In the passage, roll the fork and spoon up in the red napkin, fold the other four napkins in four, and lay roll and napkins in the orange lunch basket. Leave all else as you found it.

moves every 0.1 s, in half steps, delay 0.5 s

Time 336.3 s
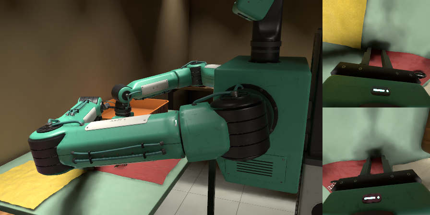C515 R461625557500600500537500593031e541557601 L440625505500600500536500593031e442569412

R498504490 L506504505
R500504491500500500496 L506504505501500498496
R500504491 L505504507
R499504493500500500496 L504506506500500500496
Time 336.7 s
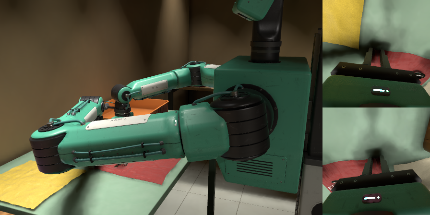C515 R461625556500600500537500593024e541557601 L440625506500600500536500593023e443569413

R499504493
R500504496500500500497 L502504501500500500497
hold
R501504498500500500497 L503504499500500500497
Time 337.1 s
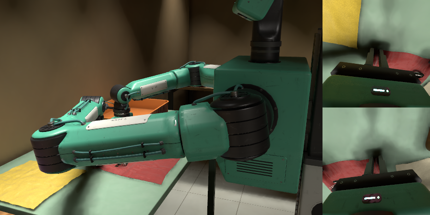C515 R460625555500600501537500593016e540557600 L441625507500600500536500593015e443569414

hold
R501504498500500500497 L501506498
hold
hold
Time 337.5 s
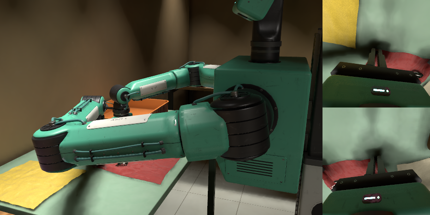C515 R460625554500600501537500593008e539557600 L441625508500600500536500593008e443569415

R503504499500500500505 L501504498
hold
hold
L501506498
hold
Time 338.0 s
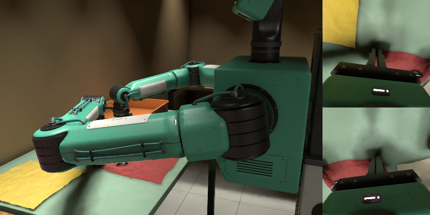C515 R460625554500600500537500593002e539557600 L441625508500600500536500593006e443569416

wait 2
R505496498502500505500 L506496496503500504500
R511486496504498511500 L512486495505500509500
R516474495505498513500 L515476492506500514500
R517468493505500513500 L518468491506500514500
R517470493506500514500 L518470491505500516500
R515474492505500516500 L517474493507500517500
R517476493507500517500 L517476493507500517500
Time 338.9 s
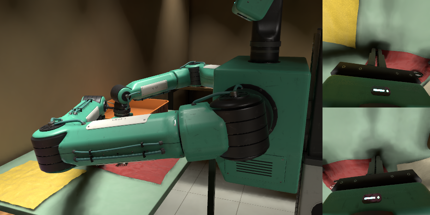C515 R460625554498600501537500593002e540557600 L442625508499600500536500593006e443569415

R520476492506500519500 L520476492507500517500
R521478490506500519500 L521478490506500519500
R521480490508500520500 L521480490506500519500
R522484491508500520500 L522482491508500520500
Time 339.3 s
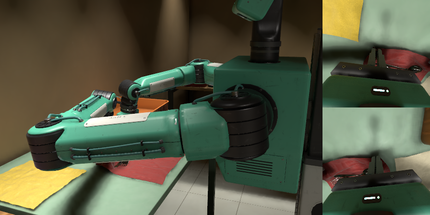C515 R464619553487599505536500593002e545555603 L445619506487599505536500593006e442566412

R525486490508500520500 L523486489507500521500
R528486489507500521500 L527488486507500521500e498486499
R529486487507500521500 L529488487509500522500
R526490488508500520500 L525488490508500520500
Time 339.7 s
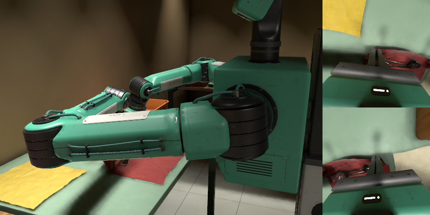C515 R467614551473596510536500593002e551553606 L449614505473596511536500593006e441563409

R520492492506500514500 L520490492506500514500
R512494495503500508500 L512494493
L504498496501500503500
hold
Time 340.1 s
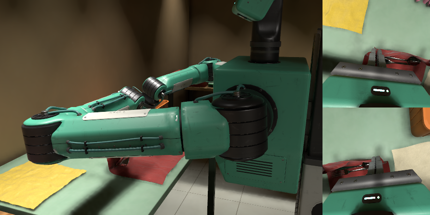C515 R473611550458590516536501593002e557554608 L454612503459590517536499593006e441561409

hold
hold
hold
R508498497503500504500 L508498493501500503500
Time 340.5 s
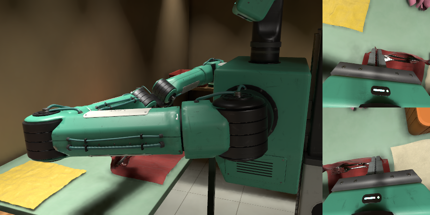C515 R476610548450585519536501593002e561555609 L458610501451585520536499593006e441560409

R515496496504500506500 L514496489501500507500
R522496495505500509500 L518496486502500510500
R525496495505500509500 L520494486504500511500
R522498495505500509500 L520496486504500511500
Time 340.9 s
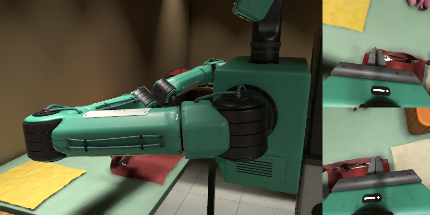C515 R476610548451585519536501593002e561555609 L458610501451585520536499593006e441560409

R522498495505500509500 L520498486502500510500
R522502495505500509500e511500501 L520502487503500508500
R522506495505500509500e511504501 L520506487503500508500
R521510495505502507500 L518512486503498508500
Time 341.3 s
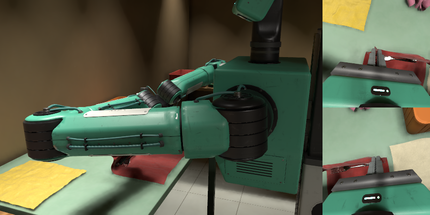C515 R479609548447582520536500593002e564555610 L460610500447583521536500593006e441560410

R521514495504502506500 L518514486503498508500
R518514495504500506500 L513514487501500507500
R514510498 L510510489501500507500
R509506500502502501500 L506504492
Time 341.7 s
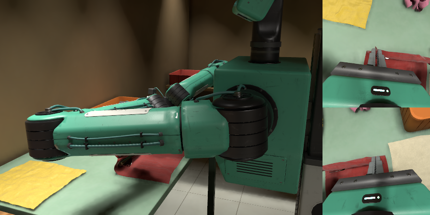C515 R484610547441577523536500593002e567556610 L465610497441578523537500593006e441561411

R504502502502502501500
L499500493498498499500
hold
R504498502 L498502495
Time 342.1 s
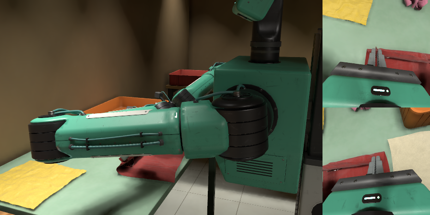C515 R488613545437574524536500593002e569559610 L468613496437574525537500593006e442563413

R504504500 L503506495498498499500
R505510498502502496500 L505512494496498498500e502502505
R508514497501502494500 L507518495497498496500e502502505
R511518496 L507520495497498496500e500510500
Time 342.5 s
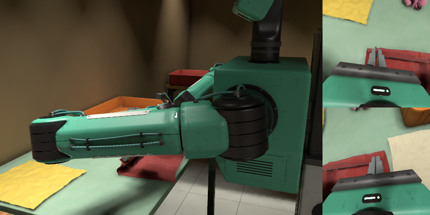C515 R488613545436573524536500593002e570560611 L469613495437573525537500593006e442564414

R511520496500502496500 L508520493497498496500
R508518497500502496500 L508518493497498496500
R508516497500500496500 L507518495497500496500
R508516497 L505518494
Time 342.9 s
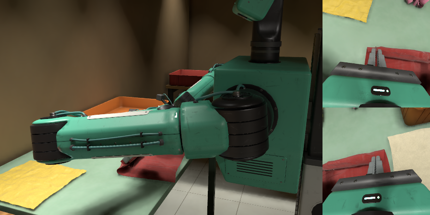C515 R489615545437574524536500593002e569561610 L470615495437574524536500593006e442564414

L503510495
R500502500
hold
hold
